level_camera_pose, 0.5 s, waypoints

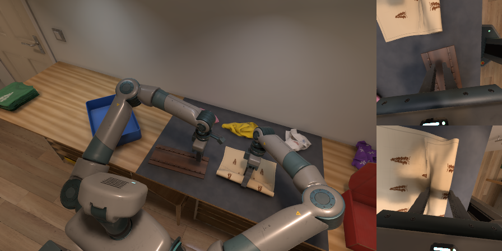R 305 889 460, -14 94 -31, -37 -34 -86, 55. L 86 837 551, 0 100 0, -39 0 -92, 20. Base. Camera 1820, 3 74 67, 100 -3 0
R576722365486594469463466414055 L521709388500600500461500408020 B500500500

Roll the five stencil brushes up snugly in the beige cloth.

R576720365476580445468440427050
